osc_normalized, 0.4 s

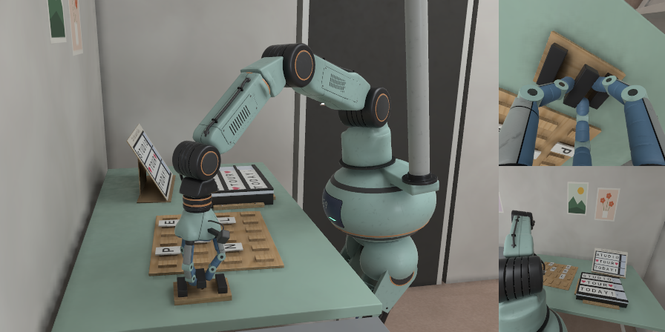R 516 376 46, 1 1 -100, 100 -4 1, 25, tips 0 -19 148, 18 12 148, -18 12 148. Base. Camera 612 1329 541, -20 -94 -26, -98 21 0

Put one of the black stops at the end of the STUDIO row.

[-0.050, -0.283, 0.365, -0.006, 0.004, -0.027, 0.85, 0.000, 0.000, 0.000, 0.000, 0.000, 0.000, 0.000, 0.000, 0.000, 0.000, 0.000, 0.000]
